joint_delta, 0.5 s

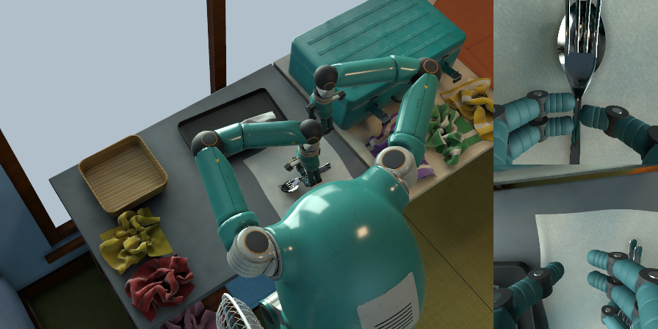R joints 105 83 -60 128 104 -94 -108, 405 -216 882, -3 1 -100, -100 2 3, 22, tips 0 -20 146, 12 19 147, -12 19 147. L joints 122 21 -80 107 -85 83 111, 307 -111 799, -8 0 -100, 100 -2 -8, 3, tips 0 12 129, 12 -8 130, -12 -9 130. Torso joints 350. Base. Camera -403 595 2466, 43 -29 -85, -53 -85 2

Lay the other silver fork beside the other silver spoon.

Rt500500500i500500500m500500500 L493497493498490495496497t500497498i500504498m500504498
